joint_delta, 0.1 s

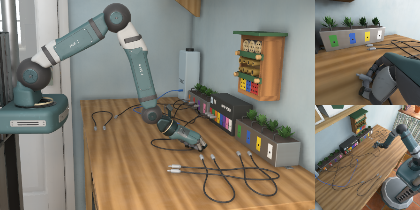R joints 0 50 116 -38 53, 643 39 -3, 40 48 -78, 77 -64 0, 2, tips 18 34 106, 18 58 107, 6 43 71. Torso joints 649. Base. Camera 371 -1303 479, 9 97 -22, 100 -8 2

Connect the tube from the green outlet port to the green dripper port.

R510518499452515498t500502499i500498499m500500498 B500500500
